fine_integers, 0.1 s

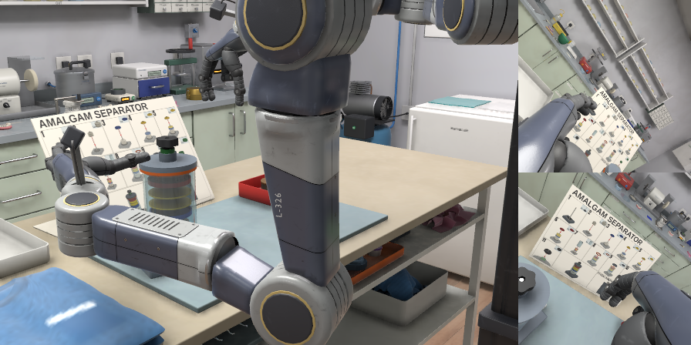R 576 -154 331, 0 0 -100, 100 -4 0, 75, tips 15 2 125, 24 92 125, 6 92 126, -10 40 66, -21 39 60. L 541 144 279, 34 -93 11, -94 -34 0, 96, tips 15 30 112, 21 -124 113, 4 -124 113, -12 -125 110, -29 -119 90. Base. Camera -280 663 515, 65 -70 -28, -73 -68 0
57591,-15371,33070,22599,21799,7,7496,1484,156,12454,2398,9150,12543,636,9153,12562,-999,4033,6630,-2122,3892,5952,54108,14367,27945,13699,-9546,15212,9600,1540,3047,11182,2123,-12385,11252,427,-12436,11342,-1211,-12487,11013,-2894,-11893,9050,0,0,0

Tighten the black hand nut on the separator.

done
